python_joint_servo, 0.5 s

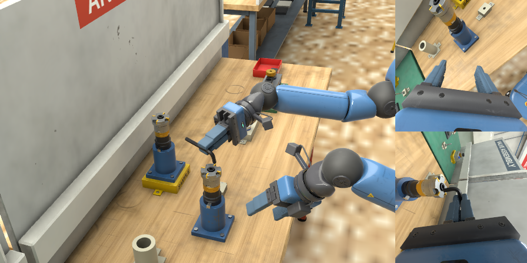R joints -7 20 81 63 -50 25, 691 13 231, 61 76 -22, 11 19 98, 8. L joints -4 -2 117 12 -74 115, 546 140 151, 63 -24 -74, -76 -41 -51, 68. Torso joints 770. Camera 563 915 849, 13 -83 -53, -99 -13 -5
right.servo_j([-0.122, 0.353, 1.409, 1.103, -0.873, 0.429])
right.gripper.move(0.008)
left.servo_j([-0.070, -0.040, 2.033, 0.204, -1.287, 2.005])
left.gripper.move(0.068)
torso.move(0.770)

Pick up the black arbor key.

right.servo_j([-0.144, 0.372, 1.370, 1.114, -0.841, 0.438])
right.gripper.move(0.000)
left.servo_j([-0.068, -0.040, 2.033, 0.206, -1.287, 2.003])
